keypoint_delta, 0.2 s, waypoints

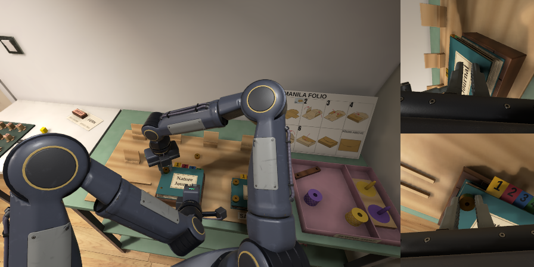R -131 612 414, 0 100 0, 92 0 40, 23. L -22 608 326, 5 57 82, -3 82 -57, 12. Base. Camera 714, 0 71 70, 100 0 0

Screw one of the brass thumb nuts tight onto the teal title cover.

R500501500508499513492499487 L499503500500506496500499502 B500500500
